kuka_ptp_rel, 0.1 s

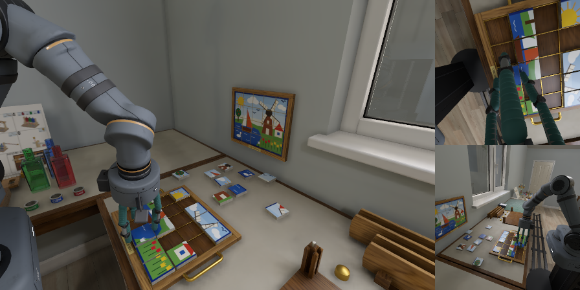R joints -80 119 27 116 -146 -57 28, 353 37 42, 3 29 -96, 91 39 15, 61. Torso joints 630. Base. Camera 218 -410 431, 63 68 -37, 73 -68 -1

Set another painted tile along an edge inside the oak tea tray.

PTP_REL {A1 0.28, A2 -0.05, A3 0.28, A4 -0.24, A5 0.01, A6 -0.16, A7 -0.15}
GRIP(76.2)
